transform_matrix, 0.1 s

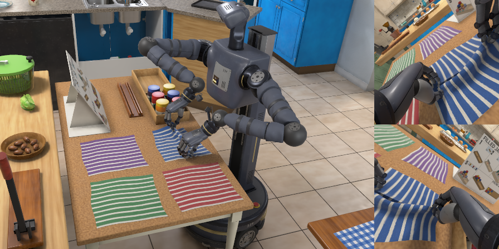R 394 23 49, 7 9 -99, 95 -31 4, 0, tips 16 45 122, 21 58 125, 4 57 124, -12 52 121, -28 55 109. L 428 196 17, 6 -13 -99, -95 30 -10, 25, tips 15 -28 124, 21 -67 125, 4 -68 125, -12 -64 122, -27 -66 109. Base. Camera 1258 1371 1035, -49 -70 -52, -84 54 5
right matrix: 0.306 0.950 0.068 0.394 0.946 -0.311 0.091 0.023 0.108 0.036 -0.993 0.049; gripper: 0.000; thumb: 0.016 0.045 0.122; index: 0.021 0.058 0.125; middle: 0.004 0.057 0.124; ring: -0.012 0.052 0.121; little: -0.028 0.055 0.109
left matrix: -0.309 -0.949 0.064 0.428 -0.945 0.298 -0.132 0.196 0.106 -0.102 -0.989 0.017; gripper: 0.025; thumb: 0.015 -0.028 0.124; index: 0.021 -0.067 0.125; middle: 0.004 -0.068 0.125; ring: -0.012 -0.064 0.122; little: -0.027 -0.066 0.109
base: 0.000 0.000 0.000

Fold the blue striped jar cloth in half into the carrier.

right matrix: 0.306 0.950 0.067 0.394 0.946 -0.312 0.091 0.023 0.108 0.036 -0.994 0.049; thumb: 0.017 0.056 0.117; index: 0.020 0.047 0.121; middle: 0.005 0.053 0.123
left matrix: -0.306 -0.948 0.084 0.431 -0.946 0.293 -0.137 0.196 0.105 -0.122 -0.987 0.015; gripper: 0.022; thumb: 0.015 -0.029 0.124; index: 0.021 -0.063 0.125; middle: 0.004 -0.065 0.125; little: -0.027 -0.065 0.109
